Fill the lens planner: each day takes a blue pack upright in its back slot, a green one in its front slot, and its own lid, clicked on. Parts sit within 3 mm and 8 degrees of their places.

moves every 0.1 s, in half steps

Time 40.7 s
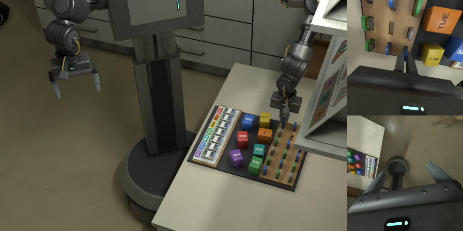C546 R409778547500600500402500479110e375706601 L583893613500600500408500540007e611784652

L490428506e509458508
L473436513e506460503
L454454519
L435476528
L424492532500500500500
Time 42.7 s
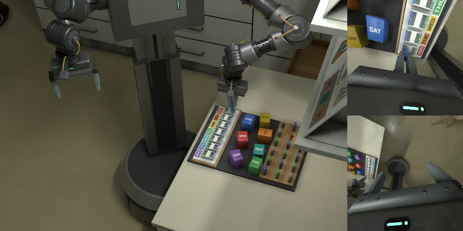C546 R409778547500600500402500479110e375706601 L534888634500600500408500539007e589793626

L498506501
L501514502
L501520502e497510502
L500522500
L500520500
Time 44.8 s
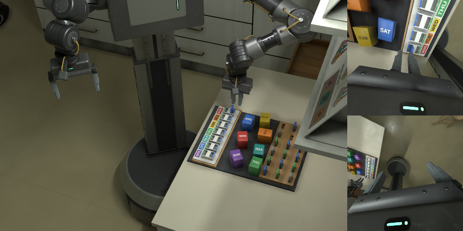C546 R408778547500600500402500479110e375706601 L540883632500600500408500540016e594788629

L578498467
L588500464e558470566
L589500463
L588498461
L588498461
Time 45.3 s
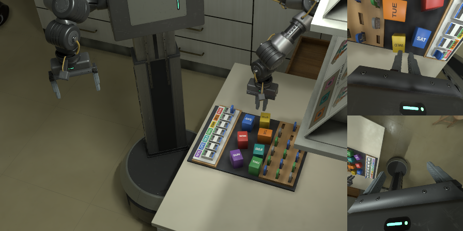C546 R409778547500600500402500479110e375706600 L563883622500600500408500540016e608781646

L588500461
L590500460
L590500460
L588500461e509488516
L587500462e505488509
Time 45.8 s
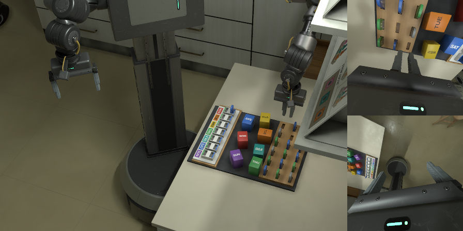C546 R409778547500600500402500479110e375706601 L588883611500600500408499540016e613778654

L585500463e502492503
L574508467e497498495
L557520475
L537536484
L518550492
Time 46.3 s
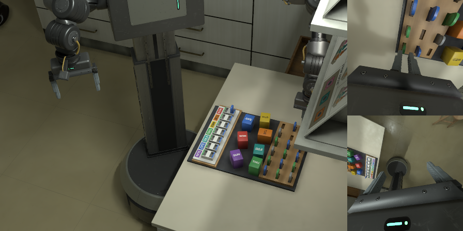C546 R409778547500600500402500479110e375706600 L604889604500600500408500540016e612780652

L507550496
L500538500
L498522501
hold
hold
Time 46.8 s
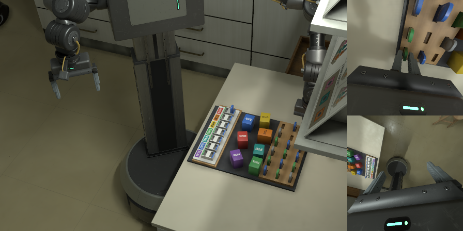C546 R409778547500600500402500479110e375706600 L604896604500600500408500540016e610785650

hold
hold
L500500500500500500484
hold
hold
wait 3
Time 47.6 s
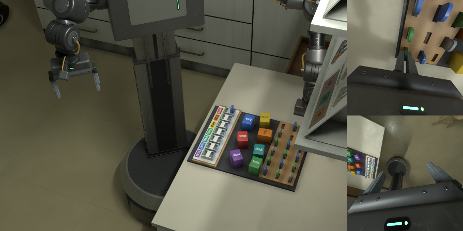C546 R409778547500600500402500479110e375706600 L604896604500600500408500540007e610785650

L500496500
L500482500
L500464500
L498440501
L493426504
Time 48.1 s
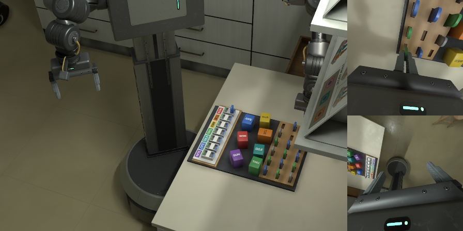C546 R409778547500600500402500479110e375706600 L604886604500600500408500540007e612781652

L481436511e513462518
L463454516e508470509
L441476526
L424492532
L417500536
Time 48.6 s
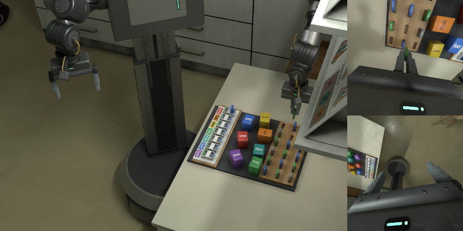C546 R409778547500600500402500479110e375706601 L590878611500600500408500540007e614775656

L413500538
L413498538
L413500538e486504471
L413500538
L412500536
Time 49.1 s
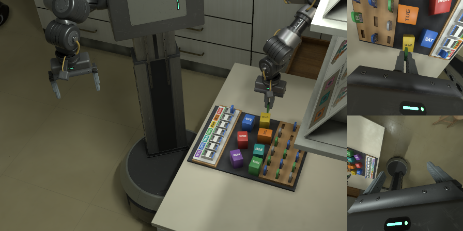C546 R409778547500600500402500479110e375706601 L566878621500600500408500539007e611777650

L413500538
L415500537
L413500538
L413500538e440518426
L417500536e428514421
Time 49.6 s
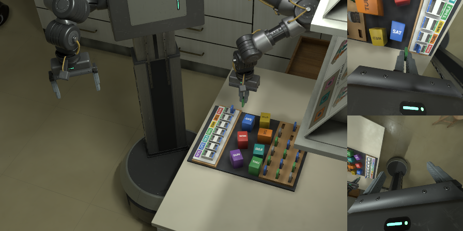C546 R409778547500600500402500479110e375706601 L542878631500600500408500540007e599782633

L419500535e420520424
L433504529
L451512523
L469530515
L486544508
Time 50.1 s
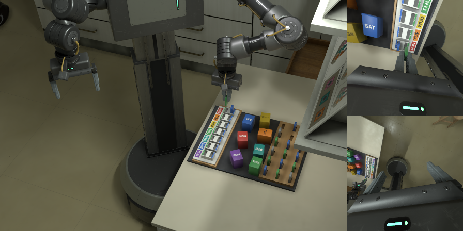C546 R408778547500600500402500479110e375706600 L528881636500600500408500540007e582789619

L497540502
L501528502
L502514499
hold
hold
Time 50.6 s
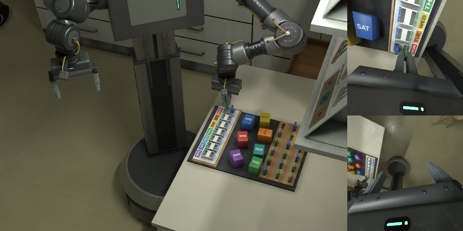C546 R409778547500600500402500479110e375706600 L528888637500600500408500539007e583795621

hold
L500506500
L500514500
L500518500
L501520502
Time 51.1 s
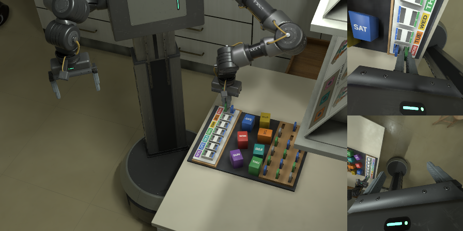C546 R409778547500600500402500479110e375706600 L528891637500600500408500540007e583797622

L499520503
L498516501
L500510500
hold
hold
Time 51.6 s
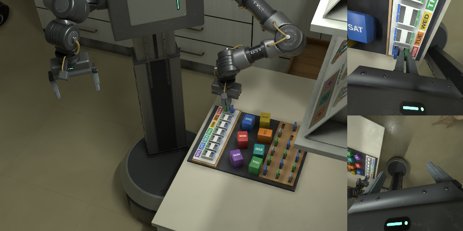C546 R408778547500600500402500479110e375706600 L528893637500600500408500540007e583800624

L500500500500500500510
L500500500500500500509
hold
hold
L500498500
L500482500
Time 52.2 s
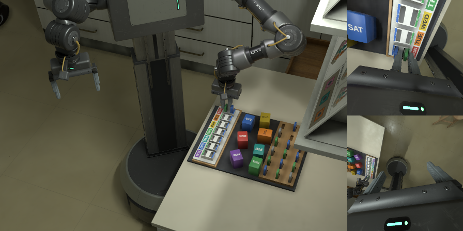C546 R409778547500600500402500479110e375706600 L528893637500600500408500540016e583800623

L500466500
L505458497
L515456494
L538468485
L560486475e561462543
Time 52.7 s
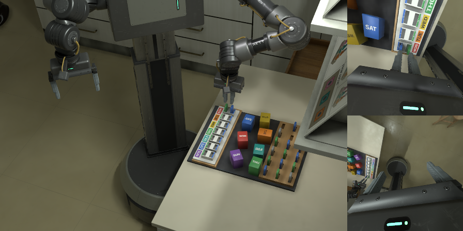C546 R408778547500600500402500479110e375706600 L532883635500600500408500540016e587791624

L580496466
L591498462
L595500460
L594500458
L595500457
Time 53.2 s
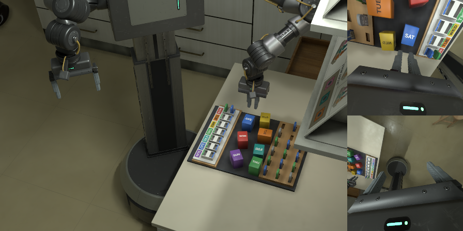C546 R409778547500600500402500479110e375706600 L556883625500600500408500540016e606783643

L595500460
L595500460e525478541
L595500460
L592500459
L587502462
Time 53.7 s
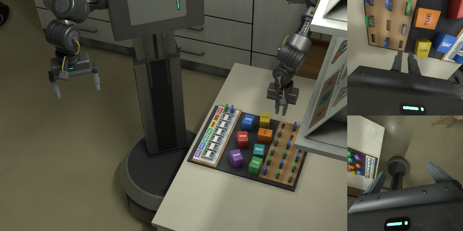C546 R409778547500600500402500479110e375706601 L582883614499600500408499540016e612779654

L568512470
L550526479
L527544487
L510554494
L502546499
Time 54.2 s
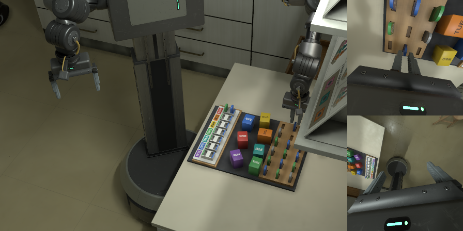C546 R409778547500600500402500479110e375706601 L594892609500600500408499540016e611783653

L500530500e493514492
L498514501e496502493
hold
hold
hold
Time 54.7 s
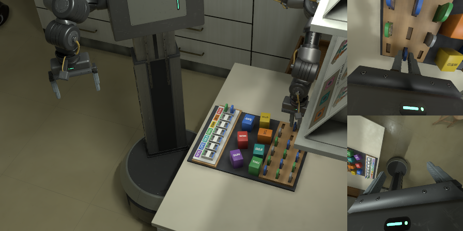C546 R409778547500600500402500479110e375706600 L593896609500600500408500540016e610785651

L500500500500500500484
hold
hold
hold
L500496500
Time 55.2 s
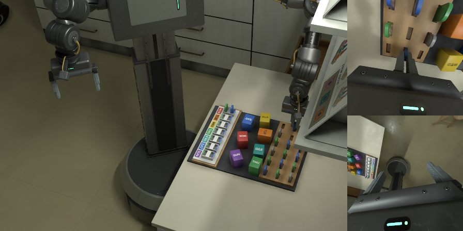C546 R409778547500600500402500479110e375706600 L593896609500600500408500540007e610785651

L500482500
L500464500
L497442502
L489426504
L471434510
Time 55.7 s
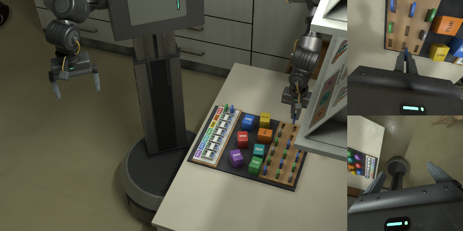C546 R409778547500600500402500479110e375706600 L592882609500600499408500540007e613779654

L452454513
L429476517
L415492521e484498468
L409500522
L407500523
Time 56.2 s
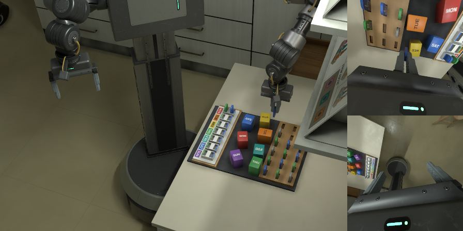C546 R409778547500600500402500479110e375706601 L571878614500600500408500540007e611776650

L406500526
L408500525
L407500523
L408500525e445512432
L410500524
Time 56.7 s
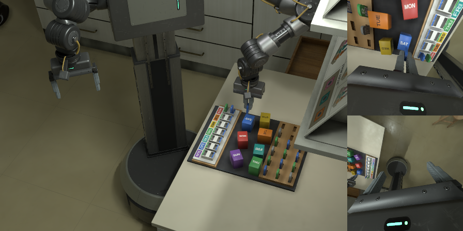C546 R409778547500600500402500479110e375706601 L546878621500600500408500540007e600781634

L413500522
L426504519
L442512515
L466530510
L482544505
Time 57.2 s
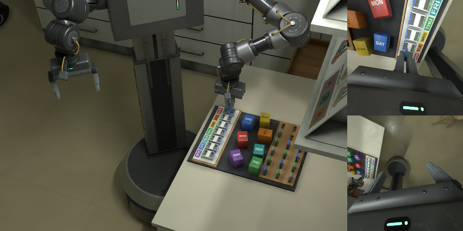C546 R408778547500600500402500479110e375706600 L530882625500600500408500540007e586787621

L494540501
L500528500
hold
hold
L500500500
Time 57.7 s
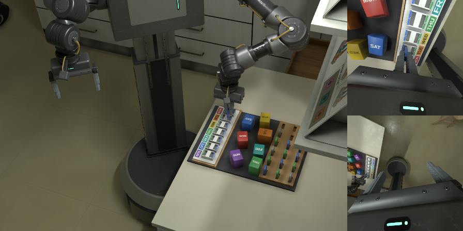C546 R409778547500600500402500479110e375706600 L529887625500600500408500540007e585792622

hold
hold
L501506502
L501514502
L501518502
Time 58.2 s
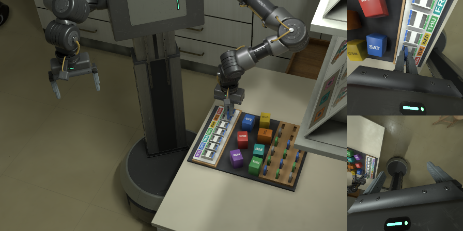C546 R409778547500600500402500479110e375706600 L530890625500600500408500540007e585794622

L500520500e493510499
L500520500
L500516500
L500508500
hold
hold
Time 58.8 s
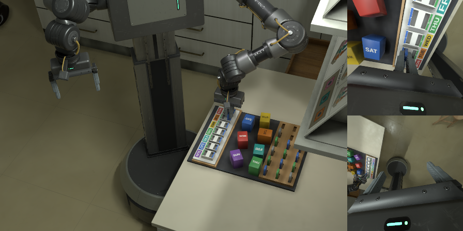C546 R409778547500600500402500479110e375706601 L530893625500600500408500540007e584796623

L498502501500500500510
L500502500500500500509
hold
hold
hold
hold
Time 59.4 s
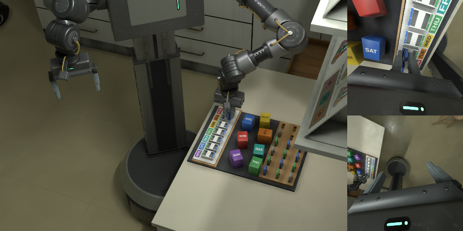C546 R409778547500600500402500479110e375706601 L530894625500600500408500540016e584796623

L498490501
L498472501
L502460499
L510454497
L522462490
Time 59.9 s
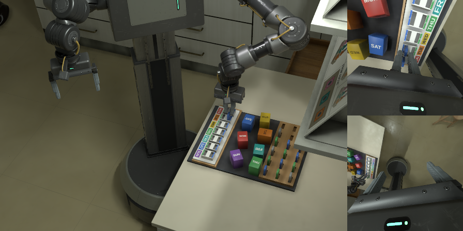C546 R408778547500600500402500479110e375706601 L530886625500600500408500540016e586791622

L542478481
L562490472
L579498464
L586500461e551474549
L587500460
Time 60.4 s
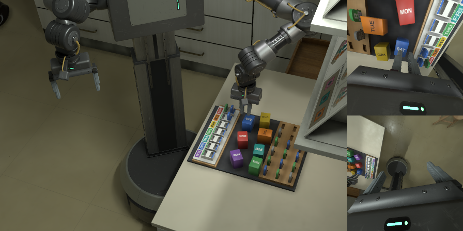C546 R409778547500600500402500479110e375706601 L548883617500600500408500540016e598784633

L586500458
L586500458
L587498460
L587498460
L586500461
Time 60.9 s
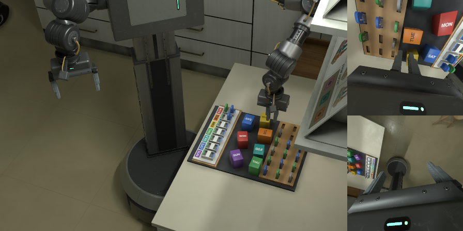C546 R409778547500600500402500479110e375706601 L572883605500600500408500540016e606780643

L587500460e508488509
L586500461e503488501
L581500461
L573506466
L556518473
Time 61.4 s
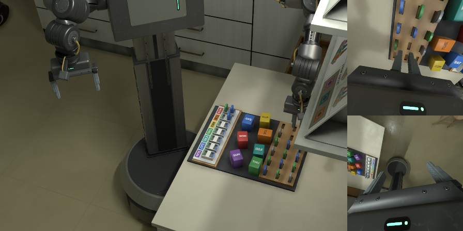C546 R409778547500600500402500479110e375706601 L594883595499600500408499540016e607779643

L537536484
L518552492
L507552496
L502540499
L498520501
